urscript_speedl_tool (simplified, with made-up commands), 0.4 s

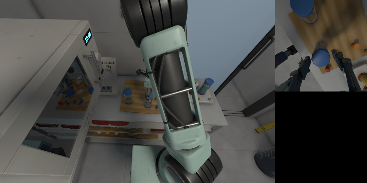R 77 614 443, 1 100 -1, 27 1 96, 72. Base. Camera 759, 0 79 61, 100 0 0

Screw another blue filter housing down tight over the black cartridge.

speedl(in_tool([0.001, 0.001, 0.004, 0.00, 0.00, 0.00]), a=5)
rq_move(123)
set_base([0.000, 0.000, 0.000])
